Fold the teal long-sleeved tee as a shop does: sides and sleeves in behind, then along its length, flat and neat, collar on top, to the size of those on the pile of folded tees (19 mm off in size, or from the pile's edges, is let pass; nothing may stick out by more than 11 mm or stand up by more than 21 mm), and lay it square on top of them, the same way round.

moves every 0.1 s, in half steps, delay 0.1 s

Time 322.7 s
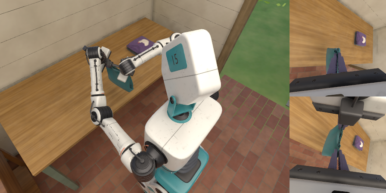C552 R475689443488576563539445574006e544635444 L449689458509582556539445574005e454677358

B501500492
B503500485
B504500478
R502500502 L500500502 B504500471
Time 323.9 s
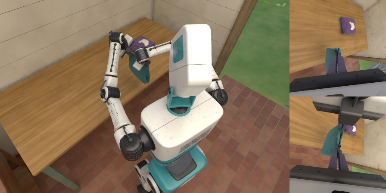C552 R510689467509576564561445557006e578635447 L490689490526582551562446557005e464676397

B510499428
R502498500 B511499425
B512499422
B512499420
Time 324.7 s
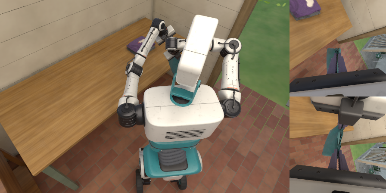C552 R570689481538577552581445522006e622635431 L563689510546582533581446522005e498676441

B513499418
B512499419
B511499421
B511500423
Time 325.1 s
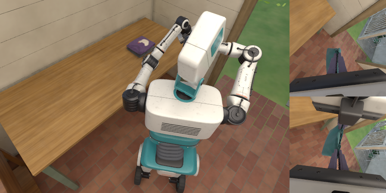C552 R603689476550577541584445501006e640635414 L604690506553582520584446501005e522676455

B511500425
B511499428
B510499432
B510499436
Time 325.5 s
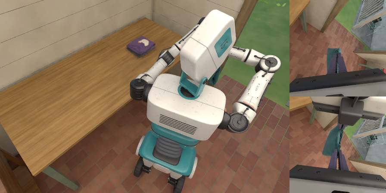C552 R630689465558577529582445482006e652635397 L638689494556582507582446482005e547676463

B509500440
B508500445
B507500451
B507499456
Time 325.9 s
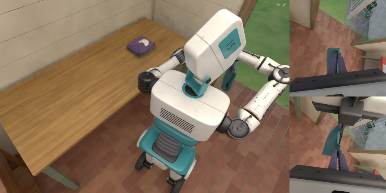C552 R650689451562577518577445467006e658635381 L662689479557582497577446467005e566676465

R498500500 L498500500 B506500461
B505500467
B504500474
R498498500 L498498502 B503500480
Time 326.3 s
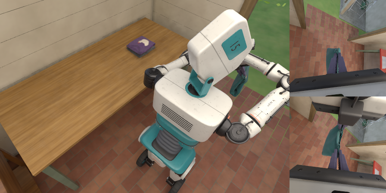C552 R661689441563577511573445459006e661636372 L676690467556582491573446459005e578676464

B502500486
R498498502 L498498502 B501500493
B501500500
B504500507
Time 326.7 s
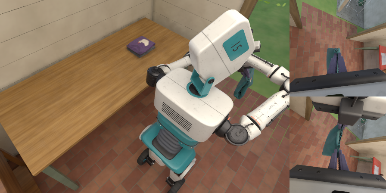C552 R664689438564577508571445456006e661635370 L680689463556582489571446456005e581676464

B508500515
L500502502 B513500522
R500502502500498500500 L498502502 B518500529
R498500502 L498500502 B522501537
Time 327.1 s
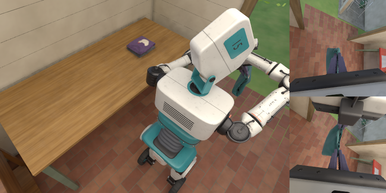C552 R662689447563576512574445460006e665635381 L677689473556582492574445460005e578677470

B526501544
R498500502 L498500502498500500500 B529501549
B533502555
B536502561
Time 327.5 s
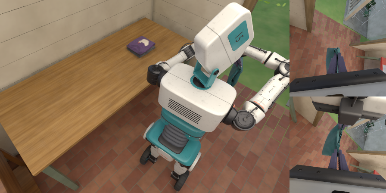C552 R658689471561577521579445471006e670635407 L669689499557582499579445471005e570676482

R498500502 L498500502 B539502566
L498500502 B541503569
B543503573
B545503576
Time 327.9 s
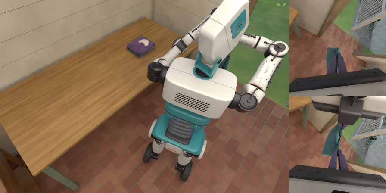C552 R645689504555577533583445488006e670635446 L650689534556582511583445488005e556676498

R498500500 L498500500500498500500 B546503579
B547504581
L498500500 B548504581
B548504581
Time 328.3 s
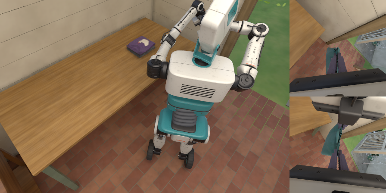C552 R621689539545577546583445509006e659636489 L618689569551582525583445509005e537677511

B548504581
B547503580
B545503578
B544503575
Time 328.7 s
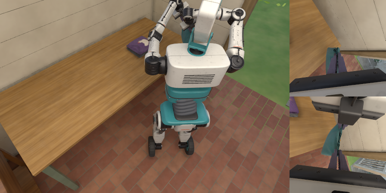C552 R589689568533577555578445529006e638636528 L579690597544582537578445529005e514677520

B542503572
B540503568
B537502563
B534501558
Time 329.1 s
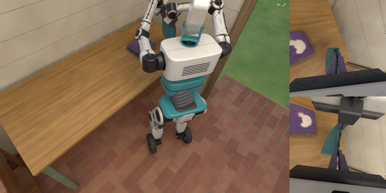C552 R559689584521577561571445544006e620636551 L544690610536582544571445544005e498677522

L502498500 B531501553
R502498500 B528501547
B524501540
L502500500 B520501533
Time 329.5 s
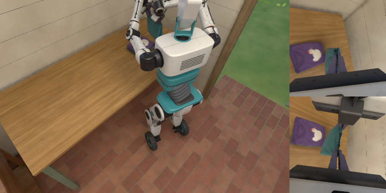C552 R532689593511577563563445555006e597636570 L513689616528582550563445555005e483676522

B515501526
R502500500 B511500519
L502498500 B506500511
R504500499 L504498499
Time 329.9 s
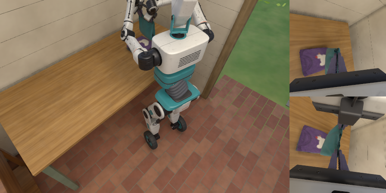C552 R517689596505576564558445561006e584636579 L496690617523582552558445561005e474676520

L504498499
hold
hold
hold
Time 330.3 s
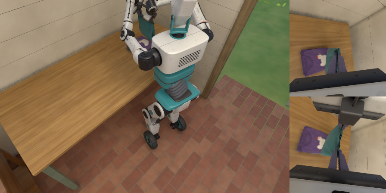C552 R517689596505576564558445561006e584636579 L496689617523582552558445561005e474676520

hold
hold
L500500500
hold
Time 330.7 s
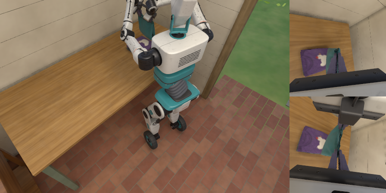C552 R517689596505576564558445561006e584636579 L496689617523582552558445561005e474676520

hold
hold
hold
hold
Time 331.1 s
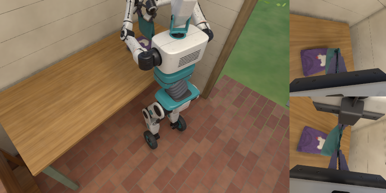C552 R517689596505577564558445561006e584636579 L496689617523582552558445561005e474676521

hold
hold
hold
hold
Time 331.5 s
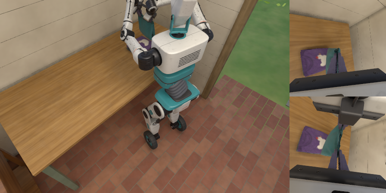C552 R517689596505577564558445561006e584636579 L496689617523582552558445561005e474676521

hold
hold
hold
hold
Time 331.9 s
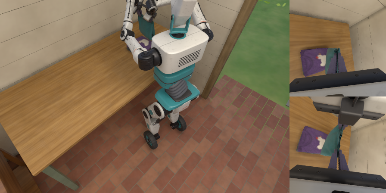C552 R517689596505577564558445561006e584636579 L496689617523582552558445561005e474676521

hold
hold
hold
hold
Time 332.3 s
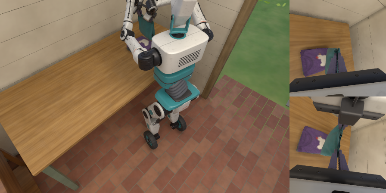C552 R517689596505577564558445561006e584636579 L496689617523582552558445561005e474676521

hold
hold
hold
hold
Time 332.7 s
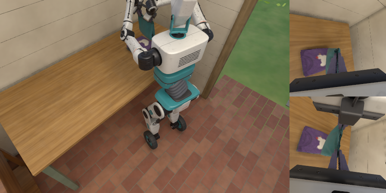C552 R517689596505577564558445561006e584636579 L496689617523582552558445561005e474676521

hold
hold
hold
hold
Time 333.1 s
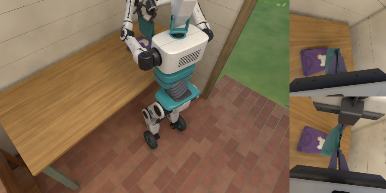C552 R517689596505577564558445561006e584636579 L496689617523582552558445561005e474676521

hold
hold
hold
hold
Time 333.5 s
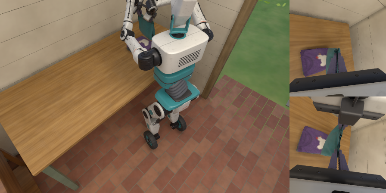C552 R517689596505577564558445561006e584636579 L496689617523582552558445561005e474676521

hold
hold
hold
hold
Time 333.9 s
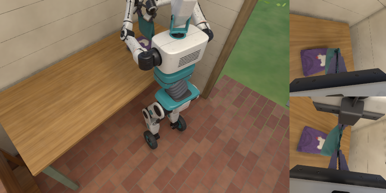C552 R517689596505577564558445561006e584636579 L496689617523582552558445561005e474676521

hold
hold
hold
hold
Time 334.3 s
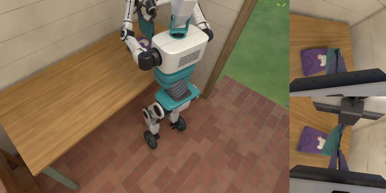C552 R517689596505577564558445561006e584636579 L496689617523582552558445561005e474676521

hold
hold
hold
hold
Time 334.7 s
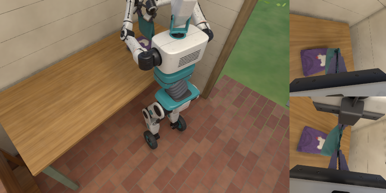C552 R517689596505577564558445561006e584636579 L496689617523582552558445561005e474676521

hold
hold
hold
hold
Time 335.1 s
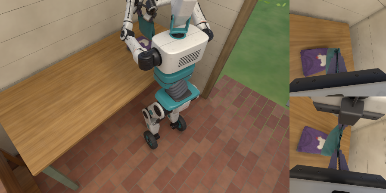C552 R517689596505577564558445561006e584636579 L496689617523582552558445561005e474676521

hold
hold
hold
hold
hold
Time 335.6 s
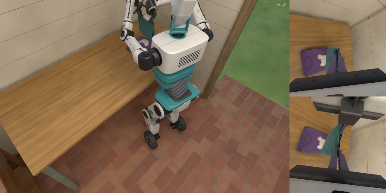C552 R517689596505577564558445561006e584636579 L496689617523582552558445561005e474676521

hold
R505500507 L505500507
R511500516e514488498 L510500515
R516502526502500498500e522480497 L516502524
R519502531e525490502 L519502529502498498500
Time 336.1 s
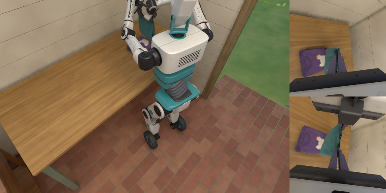C552 R519689599506576565557445560006e587633579 L498690620523582552558446561005e477674522

R519504531502498500500 L519502529504498497500
R519504529502498498500 L517504530504498497500
R518506525502498498500 L518504525
R518508523 L518506521502498500500
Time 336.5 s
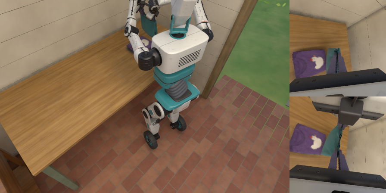C552 R524690606506575566556443560006e592634581 L502691627524581553556444561005e483670524

R517510519502500500500 L518510521504498499500
R515516518502500498500 L515516520
R515524516502500498500 L513524516502500498500
R512528514 L510528515
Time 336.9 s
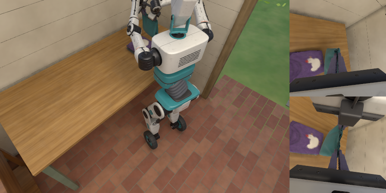C552 R527694610506574566555442560006e596637583 L506694631525580555556442560005e487670525

R508526509502500500500 L510526511
R505520507 L507518505
L502510502
R502502500 L500504502502500498500
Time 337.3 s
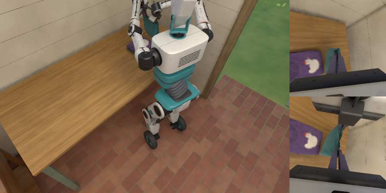C552 R529698612506574567555442559006e597639584 L507699632525580555555442559005e488672525

L500500500
hold
hold
hold
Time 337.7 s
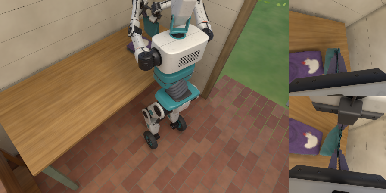C552 R529699611506574567555442559006e597639584 L507699633526579555555441559005e487673525

hold
hold
hold
hold
